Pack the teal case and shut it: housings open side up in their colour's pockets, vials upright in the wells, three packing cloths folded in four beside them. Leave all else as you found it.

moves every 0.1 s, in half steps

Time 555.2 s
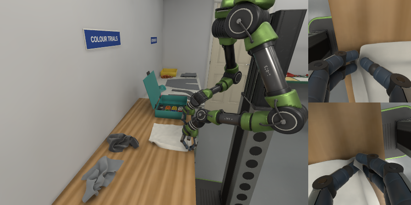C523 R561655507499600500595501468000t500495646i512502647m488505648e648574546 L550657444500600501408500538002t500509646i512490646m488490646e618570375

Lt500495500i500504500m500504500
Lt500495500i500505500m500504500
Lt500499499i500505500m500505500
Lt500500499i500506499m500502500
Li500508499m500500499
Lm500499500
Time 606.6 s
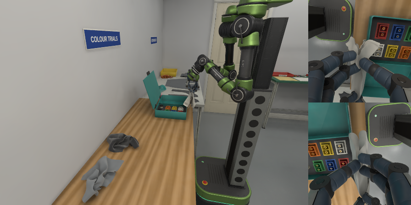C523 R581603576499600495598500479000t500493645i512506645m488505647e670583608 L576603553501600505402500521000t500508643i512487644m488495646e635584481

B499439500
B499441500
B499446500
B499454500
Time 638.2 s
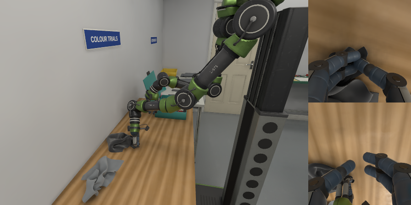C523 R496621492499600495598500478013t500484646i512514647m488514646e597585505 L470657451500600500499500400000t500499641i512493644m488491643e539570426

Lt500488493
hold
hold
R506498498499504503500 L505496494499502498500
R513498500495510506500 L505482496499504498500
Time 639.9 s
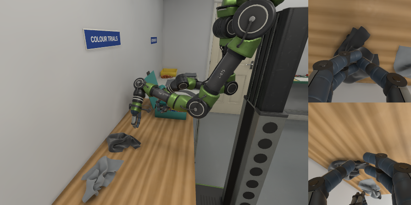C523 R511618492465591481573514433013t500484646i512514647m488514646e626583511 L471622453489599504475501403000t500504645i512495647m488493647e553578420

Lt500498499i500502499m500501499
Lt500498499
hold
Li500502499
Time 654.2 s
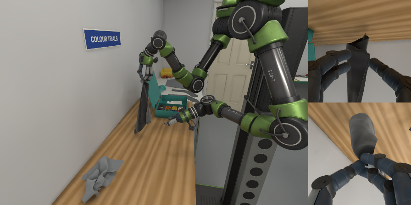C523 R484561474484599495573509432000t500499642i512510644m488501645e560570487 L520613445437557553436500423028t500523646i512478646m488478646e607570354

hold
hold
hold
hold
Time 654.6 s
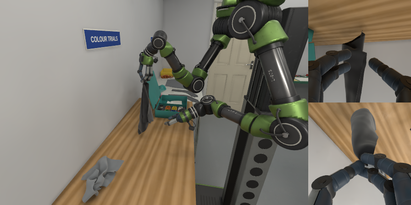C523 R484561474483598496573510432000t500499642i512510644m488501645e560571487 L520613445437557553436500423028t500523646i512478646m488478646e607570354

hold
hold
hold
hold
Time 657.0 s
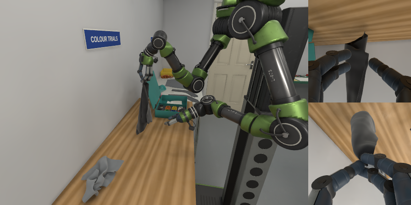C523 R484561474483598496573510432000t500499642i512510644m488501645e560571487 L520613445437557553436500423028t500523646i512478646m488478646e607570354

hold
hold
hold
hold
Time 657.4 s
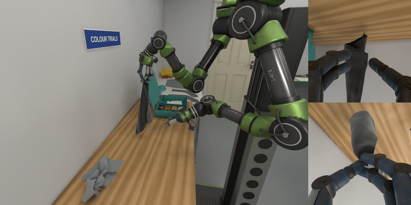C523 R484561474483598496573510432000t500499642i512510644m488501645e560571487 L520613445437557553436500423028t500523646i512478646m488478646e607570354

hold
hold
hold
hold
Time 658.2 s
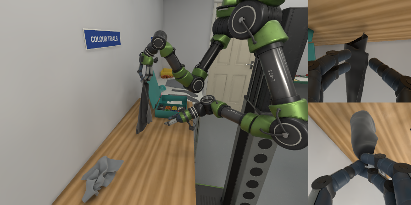C523 R484561474483598496573510432000t500499642i512510644m488501645e560571487 L520613445437557553436500423028t500523646i512478646m488478646e607570354

hold
hold
L491496497500506500500
L481494492500514500500
L467488483501524502500
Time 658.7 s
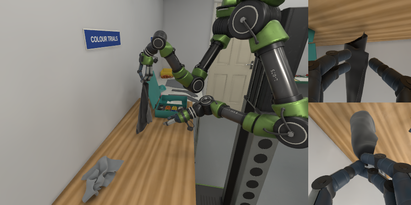C523 R484561474483598496573510432000t500499642i512510644m488501645e560571487 L518613444440557555433501426028t500523646i512478646m488478646e611570356

L459486477503530501500
L455482477503530501500
L455480479503528503500
L455478483504528505500
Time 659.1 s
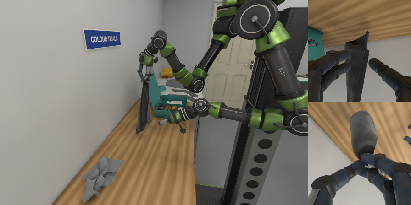C523 R484561474483598496573510432000t500499642i512510644m488501645e560571487 L511611441450557566421502439028t500523646i512478646m488478646e628570373

L450480489502528506500
L444480495502530506500
L441478506501534504500
L439478519503538503500
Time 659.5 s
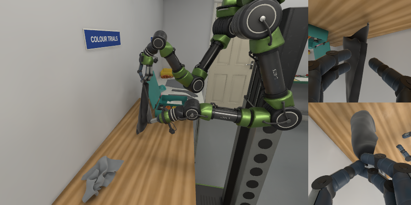C523 R484561474483598496572510432000t500499642i512510644m488501645e560571487 L501608440462555574411500454028t500523646i512478646m488478646e625575390

L443478526503536503500
L453482525503530503500
L470486518501522502500
L487492511
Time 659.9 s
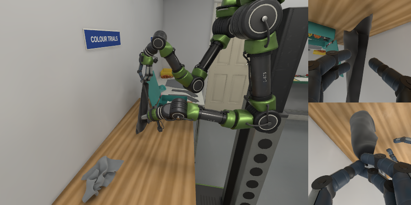C523 R483561474483598496573510432000t500499642i512510644m488501645e560571487 L493605444474553581405500470028t500523646i512478646m488478646e611581396

hold
L503498501
hold
hold
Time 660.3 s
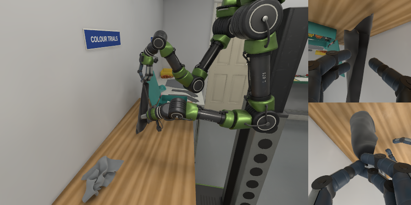C523 R484561474483598496573510432000t500499642i512510644m488501645e560571487 L493605444475553581404500471028t500523646i512478646m488478646e610582396

hold
hold
hold
hold
hold
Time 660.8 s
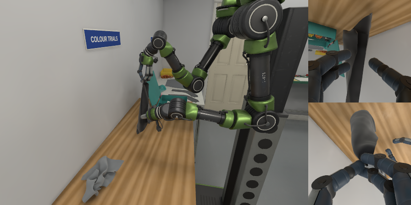C523 R484561474483598496572510432000t500499642i512510644m488501645e560571487 L493605444475553581404500471028t500523646i512478646m488478646e610582396

hold
hold
hold
hold
hold
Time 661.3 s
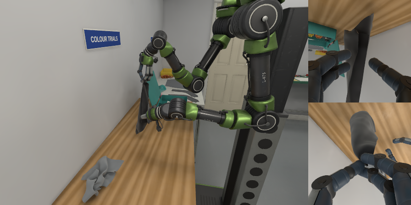C523 R484561474483598496573510432000t500499642i512510644m488501645e560571487 L493605444475553581404500471028t500523646i512478646m488478646e610582396

hold
hold
hold
hold
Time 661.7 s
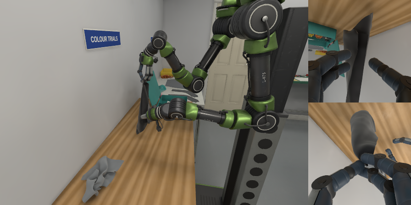C523 R484561474483598496573510432000t500499642i512510644m488501645e560571487 L493605444475553581404500471028t500523646i512478646m488478646e610582396

hold
hold
L499506504498504501500t500497500i500502500m500502500
L497514509497508499500t500497499
L494526514493512498500t500491497i500506498m500506498
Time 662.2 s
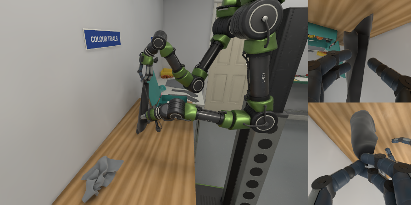C523 R484561474483598496572510432000t500499642i512510644m488501645e560571487 L492606445477554581404500473024t500521645i512480646m488480646e608582396

L493534519491516497500t500497499i500501500m500501500
L490538520489518497500t500494498i500505499m500504499
L490540522489520497500t500501501i500500501m500499501
L491540526491518499500t500503502i500499501m500499501
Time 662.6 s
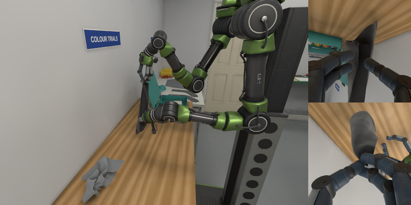C523 R484561474483598496572510432000t500499642i512510644m488501645e560571487 L491612448485559580402500482016t500516644i512483646m488483646e602583397

L495540531493514498500t500504502
L497532530496508499500
L500524527
L501512516
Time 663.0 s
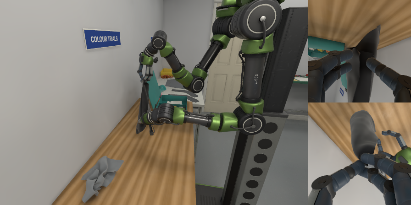C523 R484561474483598496573510432000t500499642i512511644m488501645e560571487 L490619453491561578401500489021t500520646i512481647m488481647e598584396

L502506508
hold
hold
hold
R502498499499494498500
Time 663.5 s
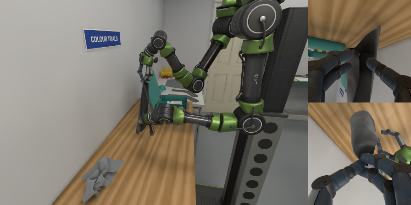C523 R484561474483598496573510432000t500499642i512511644m488501645e560571487 L490619454491561578401500488021t500520646i512481647m488481647e597584396

R502498499501490497500
R503498501503482497500
R503500501505478496500
R503500501505472494500
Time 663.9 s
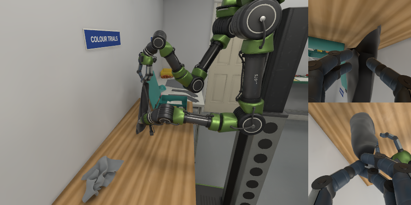C523 R484561474486599496580509440000t500499642i512511644m488501645e560571487 L490619454491561578401500488021t500520646i512481647m488481647e597584396

R501498502505472494500
R501498502503472495500
R503498501503472495500
R503498501503472495500
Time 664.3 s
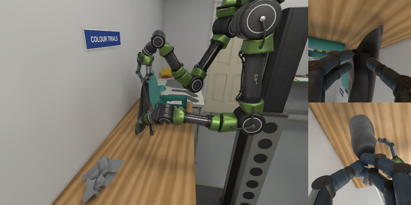C523 R484561474490599496589507455000t500499642i512511644m488501645e559570488 L490619454491561578401500488021t500520646i512481647m488481647e597584396

R503498501505472494500
R503498501505472494500
R503498501505470494500
R503498501505470494500
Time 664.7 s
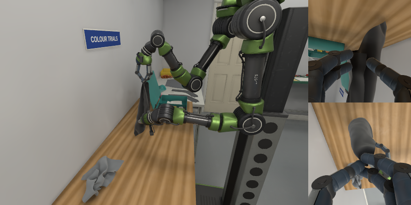C523 R484561474494600497595505471000t500499642i512511644m488501645e558570489 L490619454491561578401500488021t500520646i512481647m488481647e597584396

R502498499505472494500
R502498499505472494500
R503498501503474495500
R503498501503476495500
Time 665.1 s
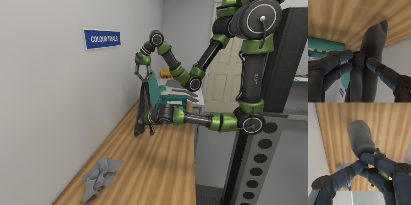C523 R484561474498600499599502487000t500499642i512511644m488501645e557569490 L490619454491561578401500488021t500520646i512481647m488481647e597584396

R503498501501482496500
R502498499501488497500
hold
hold
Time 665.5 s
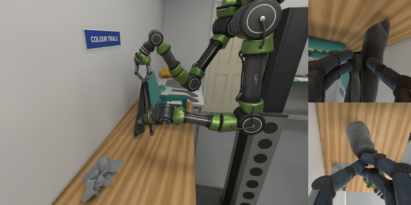C523 R483561474500600500600500494000t500499642i512511644m488501645e556569490 L490619454491561578401500488021t500520646i512481647m488481647e597584396

hold
hold
hold
R504500501
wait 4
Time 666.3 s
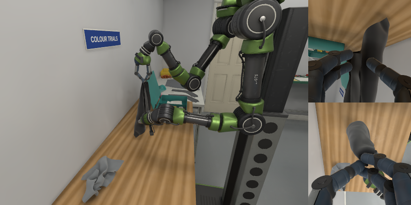C523 R484561474500600500600500494000t500499642i512511644m488501645e557569490 L490619454491561578401500488021t500520646i512481647m488481647e597584396

hold
hold
hold
hold
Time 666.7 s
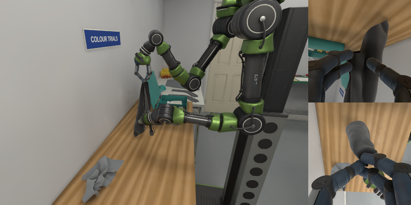C523 R484561474500600500600500494000t500499642i512511644m488501645e557569490 L490619454491561578401500488021t500520646i512481647m488481647e597584396

hold
hold
hold
hold
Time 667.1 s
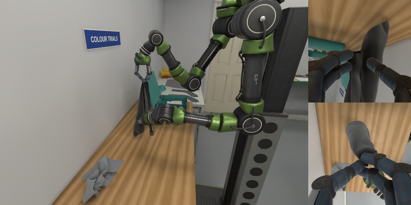C523 R484561474500600500600500494000t500499642i512511644m488501645e557569490 L490619454491561578401500488021t500520646i512481647m488481647e597584396

hold
hold
hold
hold
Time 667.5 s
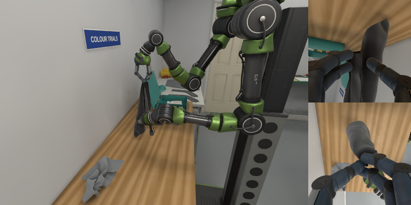C523 R484561474500600500600500494000t500499642i512511644m488501645e557569490 L490619454491561578401500488021t500520646i512481647m488481647e597584396

hold
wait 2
L499500504t500497500i500504500m500503500
L497502509t500497499i500503499m500502499
L494504514t500490497i500508498m500507498
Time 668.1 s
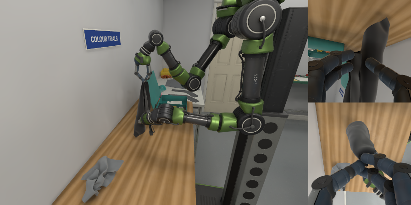C523 R484561474500600500600500494000t500499642i512511644m488501645e557569490 L489620455491561578401500488017t500517645i512484646m488483646e597584396

L491506518t500497499i500502499m500502499
L490506520t500493497i500506498m500506498
L490506520t500502501i500499501m500499501
L490506522t500497499i500503499m500502499
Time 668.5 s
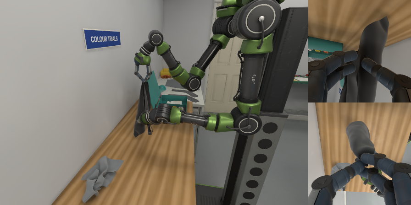C523 R484561474500600500600500494000t500499642i512511644m488501645e557569490 L487621458491561578401500488007t500512643i512488645m488487645e594585396

L493506523t500503502i500498501m500497501
L495506525t500503502i500498501m500498501
L500504525t500504502m500498502
L503502524
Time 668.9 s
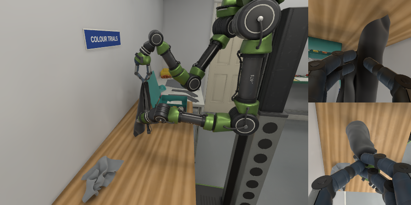C523 R484561474500600500600500494000t500499642i512511644m488501645e557569490 L486622461491561578401500488012t500515645i512486646m488485646e592585396

L508500525
L512500524
L514500523
L512500519
